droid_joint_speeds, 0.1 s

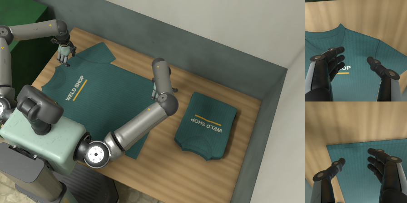R joints 110 34 -129 79 -67 21 -46, 618 -303 80, 0 -1 -100, -100 0 0, 56, tips 0 -37 145, 23 37 147, 0 37 147, -23 37 147. L joints 112 35 -127 85 -68 20 -49, 600 282 86, -1 0 -100, 99 -12 -1, 56, tips 0 37 145, 23 -37 147, 0 -37 147, -23 -37 147. Torso joints 677. Base. Camera -246 -539 1671, 45 14 -88, 41 -91 6

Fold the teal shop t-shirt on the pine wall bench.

[-0.05, 0.00, 0.02, 0.00, 0.01, -0.07, -0.03, 0.62, 0.000, 0.009, 0.000, 0.000, -0.014, 0.000, 0.000, -0.014, 0.000, 0.000, -0.014, 0.000, -0.12, -0.02, 0.00, -0.25, 0.04, 0.04, 0.12, 0.62, 0.000, 0.000, 0.000, 0.000, 0.014, 0.000, 0.000, 0.014, 0.000, 0.000, 0.014, 0.000, -0.004, 0.000, 0.000, 0.00]
